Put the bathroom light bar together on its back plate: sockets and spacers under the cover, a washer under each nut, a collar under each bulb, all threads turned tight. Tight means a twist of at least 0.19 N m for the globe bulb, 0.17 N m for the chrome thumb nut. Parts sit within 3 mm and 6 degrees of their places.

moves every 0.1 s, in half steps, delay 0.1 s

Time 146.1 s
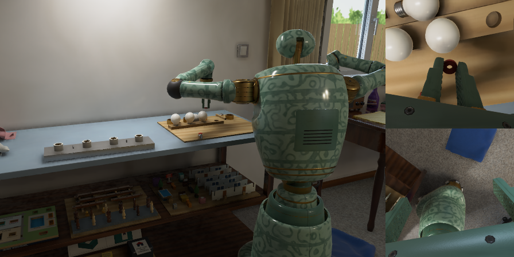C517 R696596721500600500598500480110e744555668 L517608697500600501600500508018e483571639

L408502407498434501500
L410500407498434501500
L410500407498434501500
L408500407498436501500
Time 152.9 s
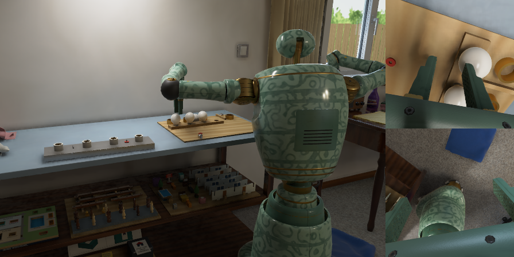C517 R696596721500600500598500480110e744555669 L484611680500600499449501586036e479566606

L582498602502502499500e512534624
L582498602502504499500e524528623
L582500602e534522621
L582500600
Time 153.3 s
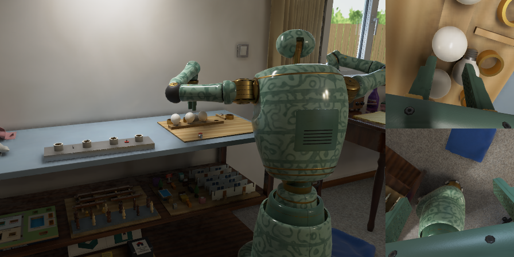C517 R696596721500600500598500480110e744555668 L502611702500600499451501587036e481575633

L582500602500502500500
L582498602
L582500602502502499500
L582500602
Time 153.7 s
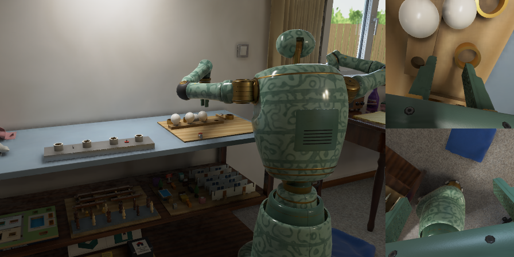C517 R696596721500600500598500480110e744555668 L518611722500600498452502588036e493576658

L582504602504502499500
L580510601
L572532591
L562556577503502501500
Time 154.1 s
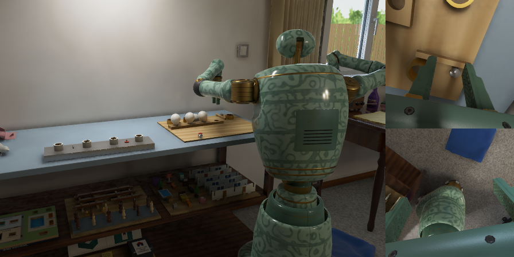C517 R696596721500600500598500480110e744555668 L537612747501600499453501588036e513576678

L536568549
L515562522
L500542506
L496520501
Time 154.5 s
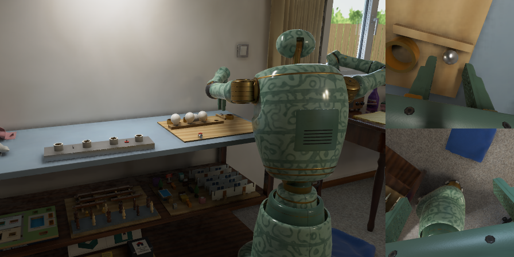C517 R696596721500600500598500480110e744555669 L545625755500600499454501589036e529580686

hold
hold
L497500499
hold
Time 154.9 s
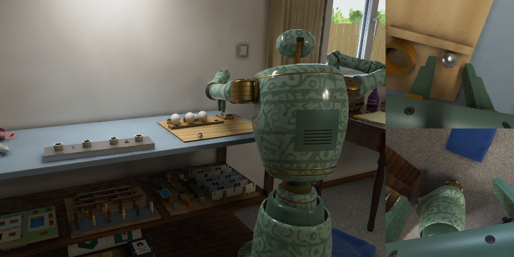C517 R696596721500600500598500480110e744555668 L545626756500600500454500589036e529582686

hold
hold
L504508501
L506520500
L506528500
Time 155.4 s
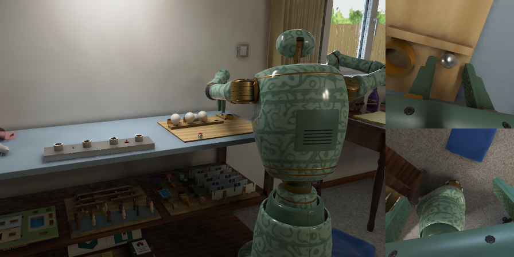C517 R696596721500600500598500480110e744555668 L545627756500600500454500589036e529582686

L504528501
L502518499
L500506500
hold
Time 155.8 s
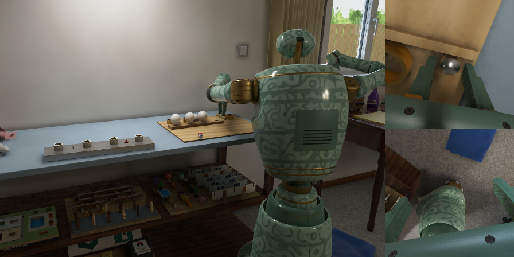C517 R696596721500600500598500480110e744555668 L546633756500600500454500589036e530585686

hold
L499500498499500498464
hold
hold
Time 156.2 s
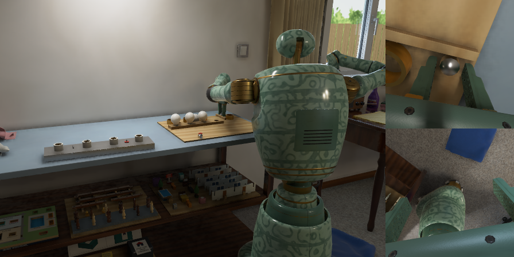C517 R696596721500600500598500480110e744555668 L546633756500600500454500589024e530585686

hold
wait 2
L499484498
L498462494500496500500
L488432481500486500500
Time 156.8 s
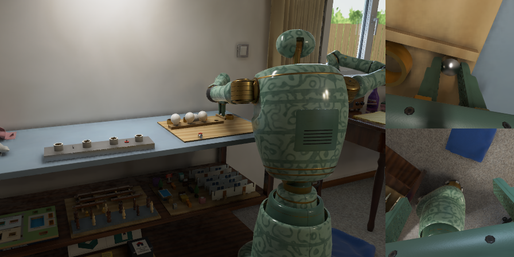C517 R696596721500600500598500480110e744555668 L545633756501600499454501589023e530584686

L474414464500474500500
L456420447500458500500
L443438430498444501500
L438460421497436499500
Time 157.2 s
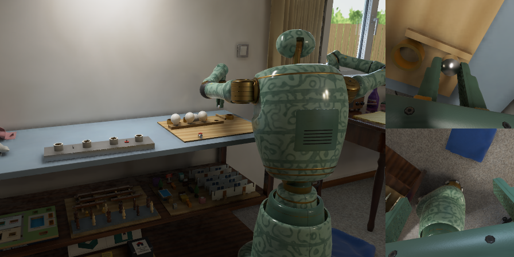C517 R696596721500600500598500480110e744555668 L540617749500600501438499579023e519579682

L439476418497432499500
L439486418497432499500
L439492418497432499500
L437496419497432499500
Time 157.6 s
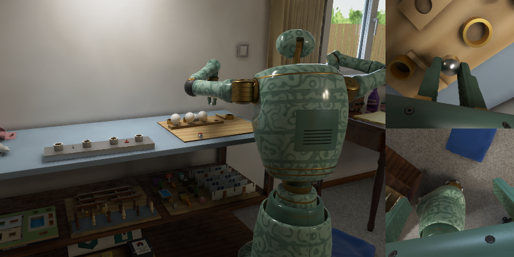C517 R696596721500600500598500480110e744555668 L527611733500600501409499540023e500573667

L436498417497432499500
L437500419497432497500
L437500419497432499500
L437498419497432499500
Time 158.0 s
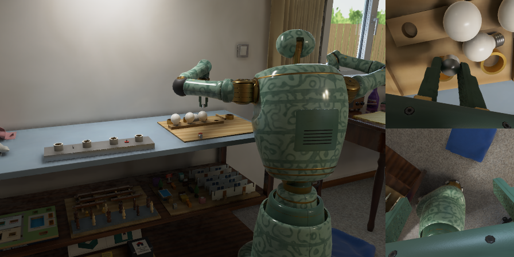C517 R696596721500600500598500480110e744555668 L514610716500600501400500492023e487570649

L439498418497432499500
L437500419497432499500
L438500421500432500500
L438500421500432500500
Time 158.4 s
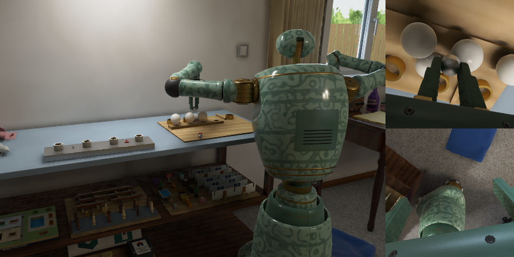C517 R696596721500600500598500480110e744555668 L501610699501600500417501445023e480568630

L438498421498432501500
L438498421497434499500
L438500421497434499500
L440500420500434500500
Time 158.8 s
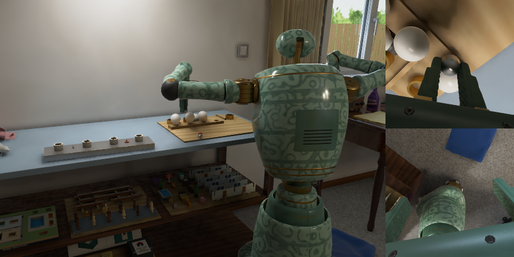C517 R696596721500600500598500480110e744555668 L489610684500600501449501414023e479568610

L440498420500434500500
L440498420498434501500
L438500423497434499500
L438500423500434500500
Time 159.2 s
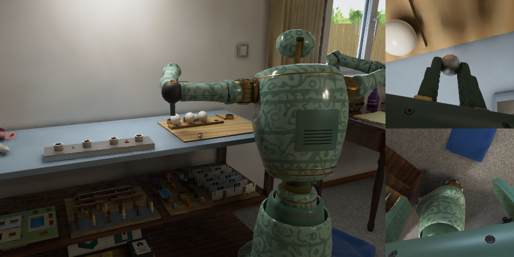C517 R696596721500600500598500480110e744555668 L476610667501600501496501400023e481567593

L438498421500434500500e522496443
L440498420498434501500e522496449
L438500423498434501500e522492456
L438500423498434501500e520492462
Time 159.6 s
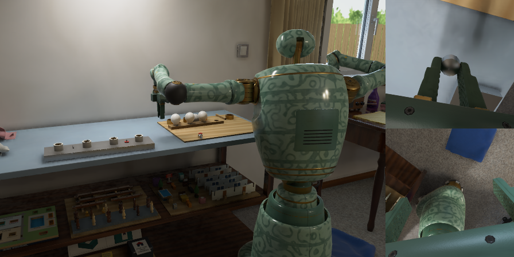C517 R696596721500600500598500480110e744555668 L461610648501600501550500414023e486565580

L440498422500434500500
L440500420500434500500
L438502421500434500500e514490479
L435504418500436500500e510482486
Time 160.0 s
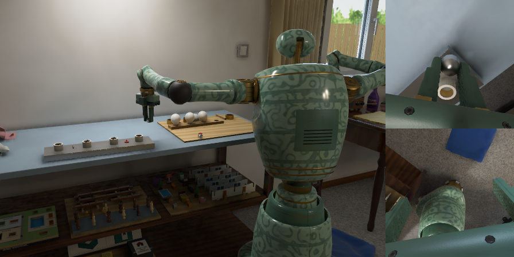C517 R696596721500600500598500480110e744554668 L448610631501600501586500448023e491563573

L431510415498440501500
L430522411498454501500
L435536418500472500500
L456542445501488502500
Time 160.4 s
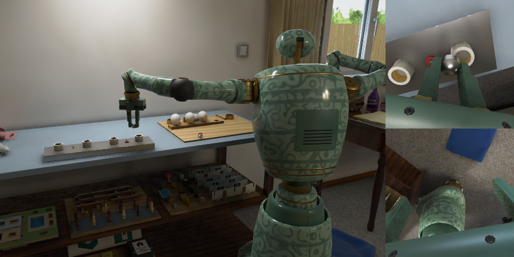C517 R696596721500600500598500480110e744555668 L433613612501600500599499489023e492560571

L477540474
L491526492
L497512499
L500506500500500500500
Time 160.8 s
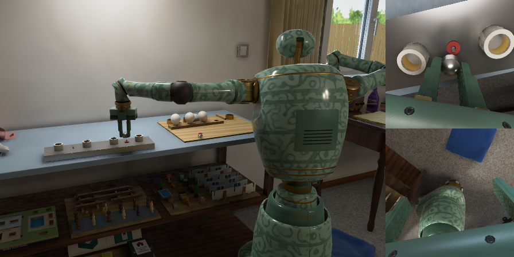C517 R696596721500600500598500480110e744555668 L427621604501600500600499495023e491563572

L502504499
hold
hold
hold
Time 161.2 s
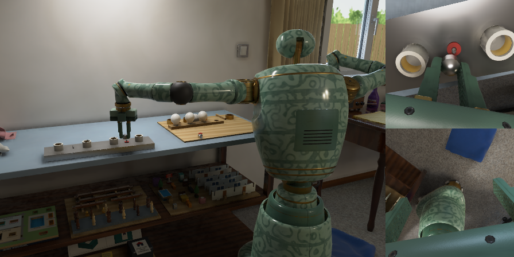C517 R696596721500600500598500480110e744555668 L427622604500600500600500495023e491564571

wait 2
L501500504
L502502508
L503504510498500501500e499506503
L503504510
L502506508498500501500
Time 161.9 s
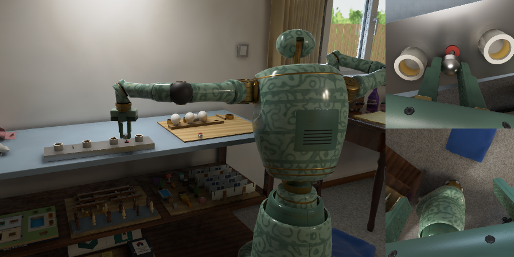C517 R696596721500600500598500480110e744555669 L427623605500600500600500495023e491564572

L502506506
L501508504
L501510502
L500512500
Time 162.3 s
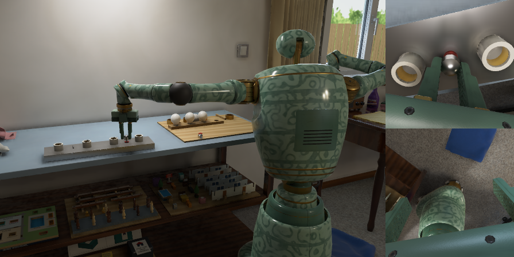C517 R696596721500600500598500480110e744555669 L427624607500600499600500495023e491565572

L499508498
hold
hold
L500502500500546500500
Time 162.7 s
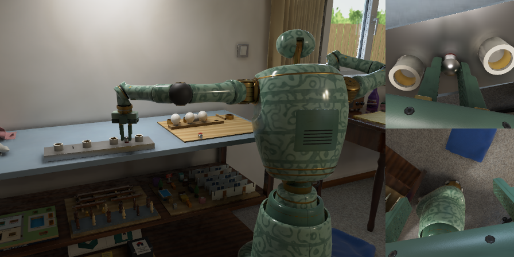C517 R696596721500600500598500480110e744555668 L427626607500600499600500495023e490565573

L497504499500592500500e498526501
L496504501500610500500
L496504501500612500500e501530502
L496504501500614500500
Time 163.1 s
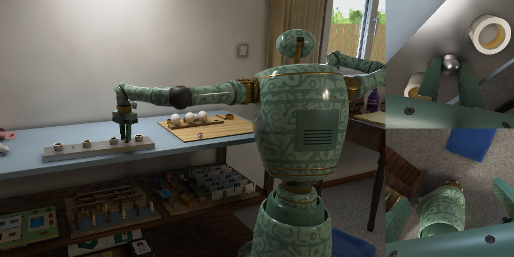C517 R696596721500600500598500480110e744555668 L427626607500600499577499437023e490568573

L498504501500614500500e501528502
L499504503500612500500
L499504503500612500500e501528504
L499504503502612499500
